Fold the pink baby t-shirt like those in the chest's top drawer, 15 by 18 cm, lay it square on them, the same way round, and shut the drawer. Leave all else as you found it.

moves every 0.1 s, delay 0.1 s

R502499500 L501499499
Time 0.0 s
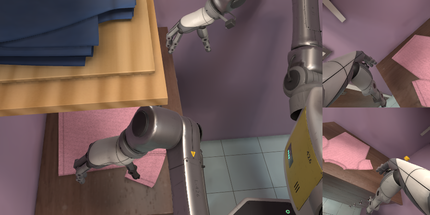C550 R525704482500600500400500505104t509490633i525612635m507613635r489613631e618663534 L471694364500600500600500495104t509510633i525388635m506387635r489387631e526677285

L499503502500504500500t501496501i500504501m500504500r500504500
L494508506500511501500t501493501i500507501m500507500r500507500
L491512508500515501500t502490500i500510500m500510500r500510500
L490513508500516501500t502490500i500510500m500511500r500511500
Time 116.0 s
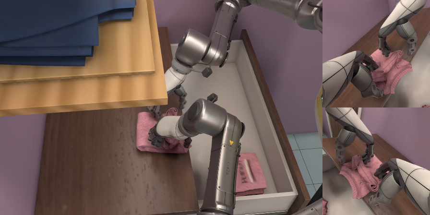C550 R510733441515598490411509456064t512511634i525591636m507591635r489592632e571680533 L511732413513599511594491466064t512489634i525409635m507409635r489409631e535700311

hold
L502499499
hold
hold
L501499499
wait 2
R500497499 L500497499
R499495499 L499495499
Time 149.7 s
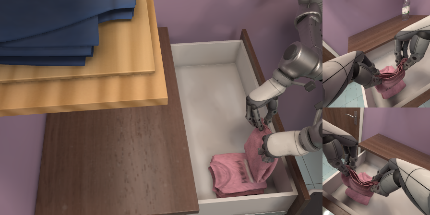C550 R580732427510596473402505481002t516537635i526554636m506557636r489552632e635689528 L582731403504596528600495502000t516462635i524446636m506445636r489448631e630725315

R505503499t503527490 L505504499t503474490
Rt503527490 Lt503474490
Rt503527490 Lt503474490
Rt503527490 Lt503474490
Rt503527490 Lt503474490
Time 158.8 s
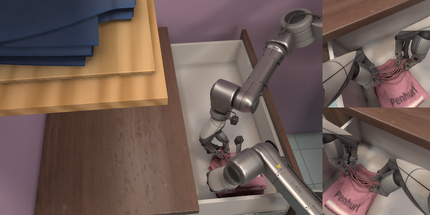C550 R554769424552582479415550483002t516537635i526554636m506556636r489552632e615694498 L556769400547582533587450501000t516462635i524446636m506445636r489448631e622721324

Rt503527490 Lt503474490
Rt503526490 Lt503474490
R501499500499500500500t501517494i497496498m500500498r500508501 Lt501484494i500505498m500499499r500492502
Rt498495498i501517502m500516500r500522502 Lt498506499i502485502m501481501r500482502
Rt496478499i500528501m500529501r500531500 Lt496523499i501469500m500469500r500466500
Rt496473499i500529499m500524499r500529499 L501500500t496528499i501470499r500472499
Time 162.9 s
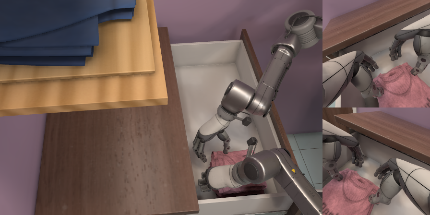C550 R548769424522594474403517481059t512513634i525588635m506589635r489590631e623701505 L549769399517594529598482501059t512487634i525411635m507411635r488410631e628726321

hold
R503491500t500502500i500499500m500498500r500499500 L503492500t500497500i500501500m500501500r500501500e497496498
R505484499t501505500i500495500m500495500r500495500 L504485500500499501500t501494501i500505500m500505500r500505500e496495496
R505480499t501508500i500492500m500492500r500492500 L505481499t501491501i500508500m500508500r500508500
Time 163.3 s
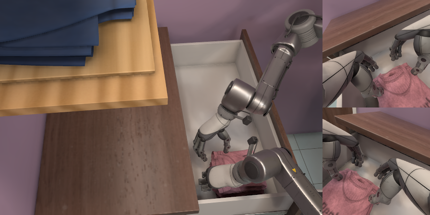C550 R548767424522594474403517481058t513514634i525588635m506588636r489589631e623700506 L550767399516594529598482501058t513486634i524412635m507412635r488411631e628725320

R506482499501500500500t502510500i500489500m500490500r500489500 L506482499t502490500i500510500m500511500r500511500
R508483500t502511500i500489500m500489500r500489500 L508483500t502489500i500511500m500511500r500511500
R511484500t502510500i500489500m500489500r500489500 L510485500500500499500t502490500i500511500m500511500r500511500
R513485500500500499500t502509500i500489500m500489500r500489500 L512486501500500498500t502491500i500511500m500511500r500511500
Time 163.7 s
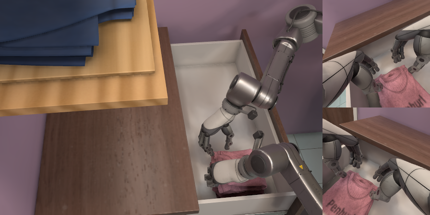C550 R551760424522594475403517481034t514526634i525575635m506575636r489576631e623698508 L552760399515594529599483502033t515474634i525424636m507425635r489424631e627724318

R514486500500500498500t501509500i500495500m500494500r500495500 L513487501t501492500i500506500m500505500r500505500
R516489501500500498500t500503500i500495500m500495500r500495500 L516489501500500498500t500497500i500506500m500505500r500506500
R519492501500500497500t500503500r500497500 L520492501500500497500t500497500
R521494501m500498499 L521494501501500497500t500496499i500504499m500503499
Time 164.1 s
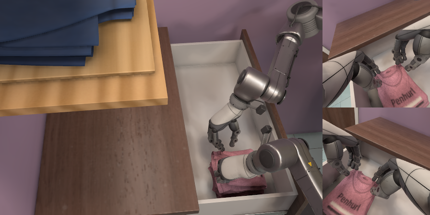C550 R557755424524594475404519482017t516534634i525567636m506567636r489568632e624696512 L558755400518594529598481502016t516466634i525433636m507433636r489432632e628724317

R521495501501500497500t501508498i499495499m500497499 L521495501t500499500i500501500m500501500
R522497500t500502500i500499500m500499500e503496506 L522497501500501498500
R522500500500500497500 L523499501500501497500
R522501501500500497500i500502500m500501500 L523501501500500497500
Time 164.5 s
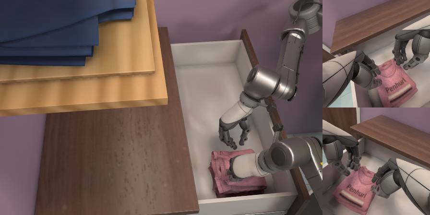C550 R566754425526593475404522482010t517538634i525563635m506564635r489566631e627695516 L567753400521593530597478502013t516464634i525435636m507435635r489435632e631726316

R522502501500499497500m500501500 L523502501500500497500
R520502501500499497500i500501500 L522503501500500497500
R519504501500500497500 L520503501500500497500e505503497
R518504501501500498500 L519504501500500497500
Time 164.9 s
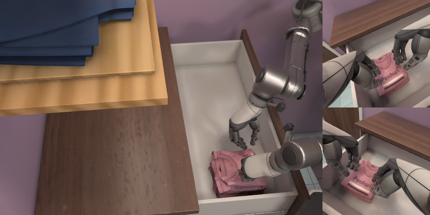C550 R574755425530592475405526482013t516536634i525565635m506565635r489566631e630695519 L577755401524592530596474502013t516464634i525435636m507435636r489435632e635729315

R518504500501500498500 L518504501
R514504500500500498500 L515504501501501498500
R510505500500500498500 L512505501
R508504500 L510505500500500498500
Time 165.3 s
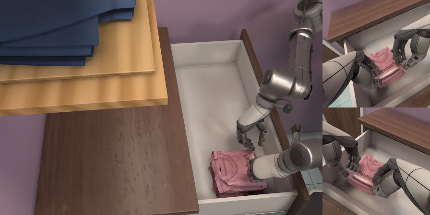C550 R581757426533591476406529482013t516536634i525565635m506565635r489566631e632697521 L583757401527591531596471501013t516464634i525435636m507435636r489435632e639731314

R508504500500500499500 L509504500
R505502500500500499500 L506502500
hold
R501499500
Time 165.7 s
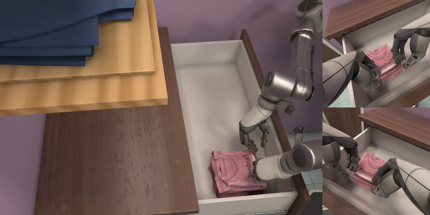C550 R583758426534591476406531482013t516536634i525565635m506565635r489566631e634698521 L586758402528591531595470502013t516464634i525435636m507435636r489435632e641732314

hold
R501500500
R501502500 L501502500
R501504499 L501504500
R502505499 L501505499
R502505500 L501505499
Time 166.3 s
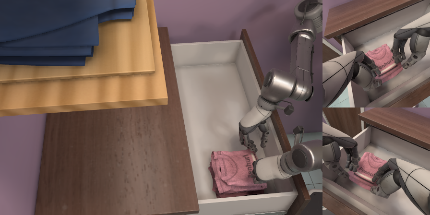C550 R583760426534591476407531482013t516536634i525565635m506565635r489566631e634699521 L586759402528591531595470502013t516464634i525435636m507435636r489435632e641733314

R501505500 L501505500
R501505499500499500500 L501505500
R501505499 L501505500500501500500
R501505499 L501505499
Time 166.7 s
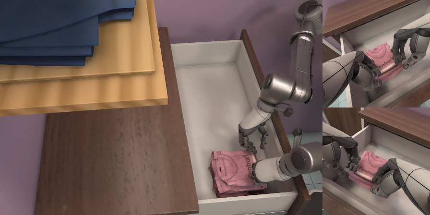C550 R583762426535591476407531482013t516536634i525565635m506565635r489566631e634700520 L586762402529591531595470502013t516464634i525435636m507435636r489435632e642733314

R501505500 L501505499
R502505500 L501505499
R502505500 L501505500
R501505500 L501505500
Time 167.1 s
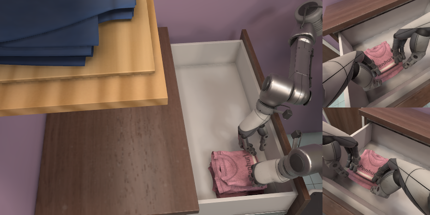C550 R583764426535591476407531481013t516536634i525565635m506565635r489566631e635701520 L586764402529591530595469501013t516464634i525435636m507435636r489435632e643734313

R501505500 L502505500
R501505500 L502505500
R501505499 L501505499
R501505499 L501505499
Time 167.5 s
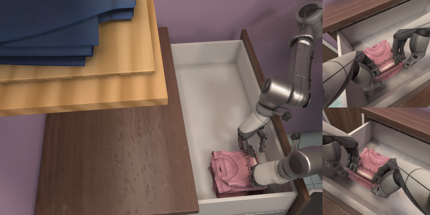C550 R583767426535591476407531481013t516536634i525565635m506565635r489566631e636703520 L586767402529591530595469501013t516464634i525435636m507435635r489435632e644734314

R501505499 L501505499500500499500
R501505500 L501505500
R501505500 L501505500
R501505500 L501505500
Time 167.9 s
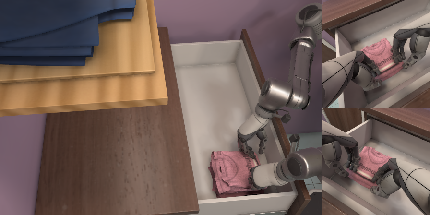C550 R583769426535591476407531481013t516536634i525565635m506565635r489566631e636704519 L586769402530591530595468501013t516464634i525435636m507435635r489435632e644735314

R501505500 L501505500
R501504500 L501504499r500499500
hold
R502502500m500503502 Lr500498500
